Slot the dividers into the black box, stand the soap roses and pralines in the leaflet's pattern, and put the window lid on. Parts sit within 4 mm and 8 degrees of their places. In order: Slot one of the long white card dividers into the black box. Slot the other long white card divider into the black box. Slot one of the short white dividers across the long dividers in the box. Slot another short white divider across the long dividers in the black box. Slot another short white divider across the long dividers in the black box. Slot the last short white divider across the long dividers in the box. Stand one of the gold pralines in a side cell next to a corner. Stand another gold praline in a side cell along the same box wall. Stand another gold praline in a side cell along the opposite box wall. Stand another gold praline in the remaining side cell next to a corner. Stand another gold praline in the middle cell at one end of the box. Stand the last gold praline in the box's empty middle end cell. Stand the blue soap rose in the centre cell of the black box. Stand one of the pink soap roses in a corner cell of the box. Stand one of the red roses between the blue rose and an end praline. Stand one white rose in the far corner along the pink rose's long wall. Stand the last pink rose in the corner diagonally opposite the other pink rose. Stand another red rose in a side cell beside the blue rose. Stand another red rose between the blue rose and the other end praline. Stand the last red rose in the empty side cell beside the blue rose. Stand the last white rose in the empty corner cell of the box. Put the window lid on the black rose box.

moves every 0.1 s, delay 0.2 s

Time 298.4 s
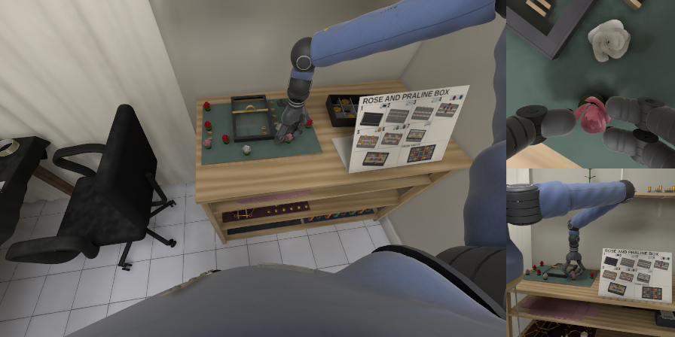C556 R538666404500600500577500564024t500475659i515522660m485522660e622525365 E494557

R514471513499510501500e512487490
R528483525498517502500
R536491533498522502500
R538497534499524502500
R538499534499525503500
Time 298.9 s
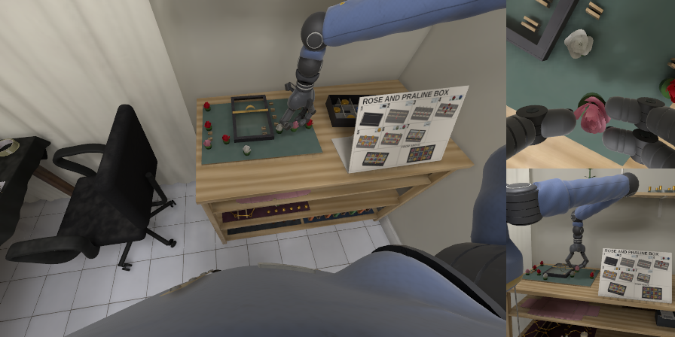C556 R544652410498600499585502552024t500475659i515522660m485522660e628518360 E494557

R538498534500527503500
R537498533500527503500
R537499533501527503500e512511493
R537499533501528503500
R537498533502528503500
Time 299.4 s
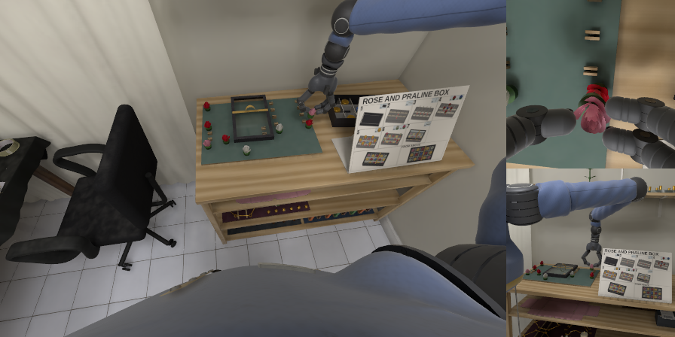C556 R565652429491600499599509505024t500475659i515522660m485522660e638525354 E494557

R537498533502527502500
R538498533502526502500
R536498532502524502500
R535499531503522502500
R529500527503518501500
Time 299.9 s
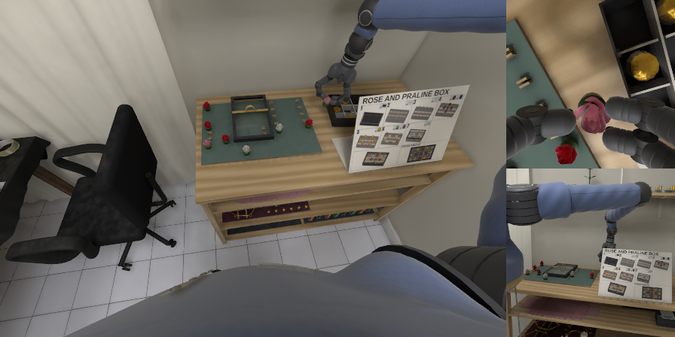C556 R587652448486599506588515455024t500475659i515522660m485522660e643530350 E494557

R524501522502513501500
R515503514502508500500e495506505
R508504507502504499500
R502501502
hold
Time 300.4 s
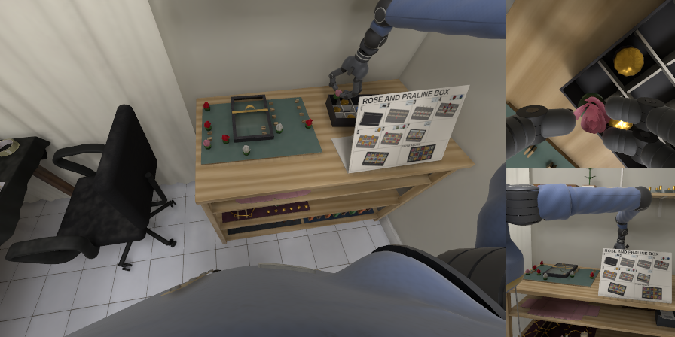C556 R602654462486598512570519431024t500475659i515522660m485522660e643535351 E494557

hold
R498503498
R498509498
R499514498
R499516498
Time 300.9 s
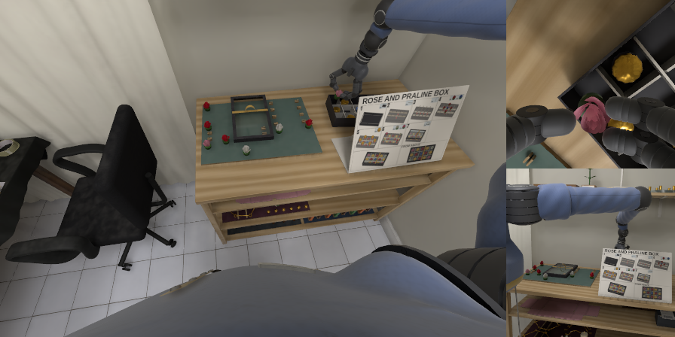C556 R603655463487598514569519430024t500475659i515522660m485522660e643535351 E494557

R498515498
R498512498
R499508498
R500505499
R499502499
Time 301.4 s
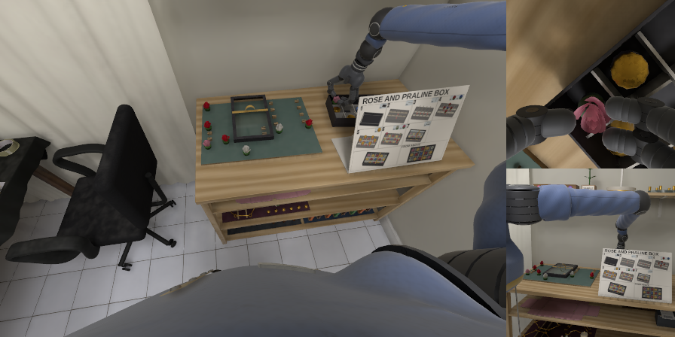C556 R602664462487598513569519430024t500475659i515522660m485522660e642540352 E494557

hold
hold
Ri500497499
Rt500501500i500499500m500499500
Rt500499500i500501500m500501500
Rt500497500i500502500m500502500
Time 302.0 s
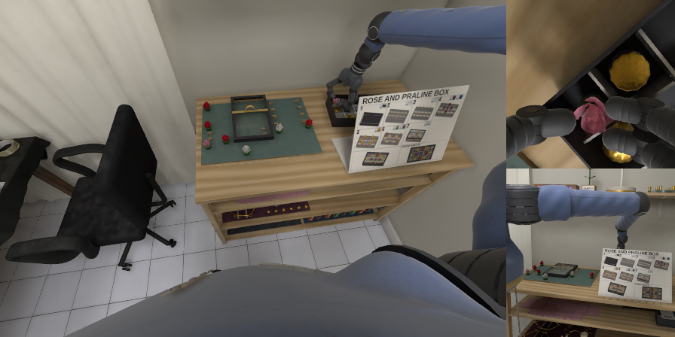C556 R602666462487598514569519430024t500475659i515522660m485522660e642541352 E494557

Rt500496500i500504500m500504500
Rt500495500i500505500m500505500
Rt500495501i500505500m500505500
R499498499t500495501
hold
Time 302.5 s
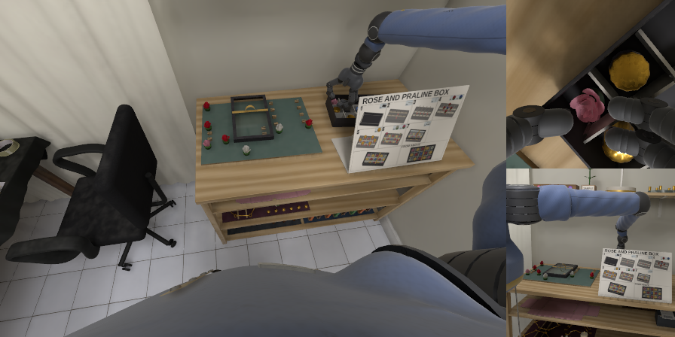C556 R602666462487598514569519430030t500472658i515525661m485525660e642541352 E494557

Rt500497500
Rt500497500
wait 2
Rt500499501i500500499
hold
R499497499
R499490499
R497483498500499500500t500500501
